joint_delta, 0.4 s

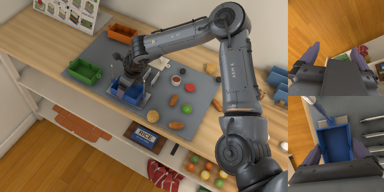R joints 36 123 -75 102 -40 9 -49, 202 -740 903, 17 -19 -97, -75 -66 0, 86. L joints 20 -6 -56 93 37 -113 21, 385 -76 771, 0 0 -100, 0 -100 0, 94. Torso joints 357. Base. Camera 360 -93 1794, -20 -53 -82, -95 32 2

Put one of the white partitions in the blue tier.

R499505507502495504500508 B500500500
